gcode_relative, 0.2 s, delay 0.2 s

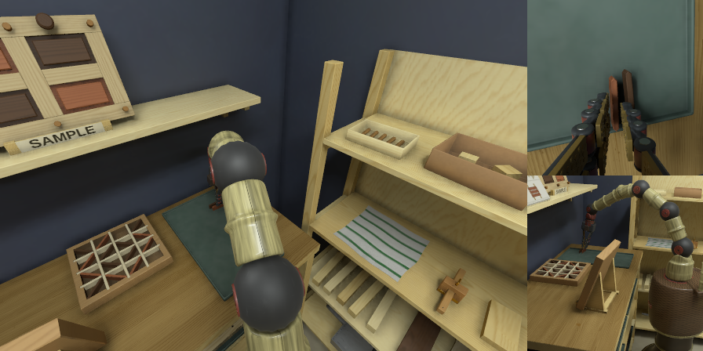R 572 -504 60, 18 -8 -98, 88 -42 20, 13. Base. Camera 19 109 774, 38 -71 -59, -88 -48 0

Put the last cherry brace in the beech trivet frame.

G91 G1 X0.7 Y-0.3 Z-5.6 A-0.4 B-0.2 C0.0 S13.3
